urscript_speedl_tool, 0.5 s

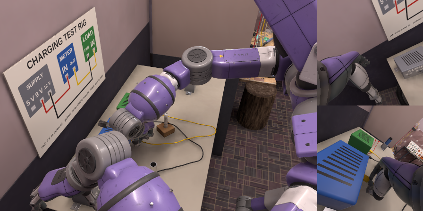R -61 703 652, 1 100 4, 41 -4 91, 0, tips 16 37 106, 19 52 108, 7 44 66, -10 42 59. L -193 539 319, 0 100 0, 99 0 -12, 96, tips 15 12 123, 21 -106 124, 4 -106 125, -13 -107 122. Base. Camera 732, 0 64 77, 100 0 0

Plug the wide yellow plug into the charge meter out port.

speedl(in_tool([0.012, 0.001, 0.000, 0.00, 0.00, 0.00]), a=5) # right
rq_move(255) # right
set_thumb([0.000, 0.005, -0.002]) # right
set_index([0.002, -0.007, -0.005]) # right
set_middle([0.000, 0.002, -0.005]) # right
set_ring([0.000, 0.002, -0.005]) # right
speedl(in_tool([0.000, 0.000, 0.000, 0.00, 0.00, 0.00]), a=5) # left
rq_move(0) # left
set_thumb([0.000, 0.000, 0.000]) # left
set_index([0.000, 0.000, 0.000]) # left
set_middle([0.000, 0.000, 0.000]) # left
set_ring([0.000, 0.000, 0.000]) # left
set_base([0.000, 0.000, 0.000])
